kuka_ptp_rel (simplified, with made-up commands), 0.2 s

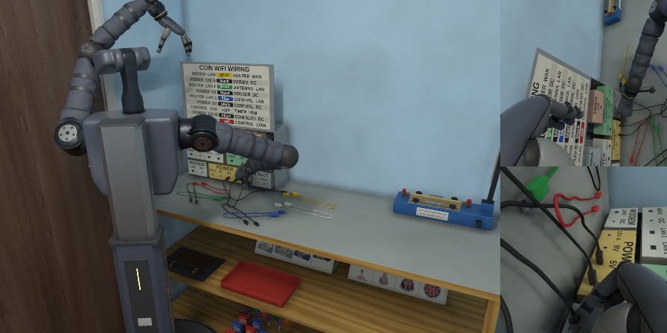R joints 28 66 -56 97 29 -16 -18, 569 -373 806, 61 -35 -71, 50 87 0, 0, tips 17 35 124, 16 56 125, 7 45 62, -10 43 56, -22 42 51. L joints 143 -3 -85 42 -47 96 156, 421 -92 1451, 16 16 -97, -13 98 14, 96, tips 15 12 123, 21 -106 124, 4 -106 125, -13 -107 122, -28 -104 102. Torso joints 701. Base. Camera -1350 -373 1599, 94 -1 -35, -2 -100 -3

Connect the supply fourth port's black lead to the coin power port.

R: PTP_REL {A1 1.25, A2 0.21, A3 -1.34, A4 -0.96, A5 1.50, A6 0.87, A7 -0.98}
R: GRIP(0.2)
L: PTP_REL {A1 -0.03, A2 -0.20, A3 -0.03, A4 -0.29, A5 -0.02, A6 0.06, A7 -0.10}
